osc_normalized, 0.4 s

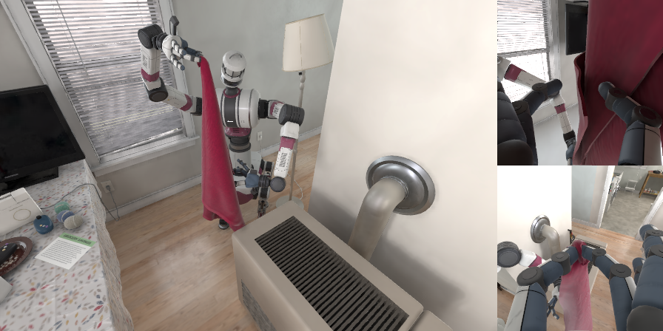R 647 21 1470, 38 89 -26, 93 -35 13, 0, tips 0 -10 144, 23 78 145, 0 6 147, -23 78 145. L 614 85 946, -9 -99 3, 100 -9 1, 46, tips 0 33 145, 23 -101 131, 0 -31 147, -23 -102 129. Camera 1455 345 1615, -80 -16 -57, -18 98 -3

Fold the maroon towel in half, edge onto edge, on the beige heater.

[0.000, 0.000, 0.000, 0.000, 0.000, 0.000, 1.00, 0.000, 0.000, 0.000, 0.000, 0.000, 0.000, 0.000, 0.000, 0.000, 0.000, 0.000, 0.000, 0.058, -0.007, 0.007, 0.000, 0.000, 0.000, 0.27, 0.000, 0.000, 0.000, 0.000, 0.000, 0.000, 0.000, 0.000, 0.000, 0.000, 0.000, 0.000]
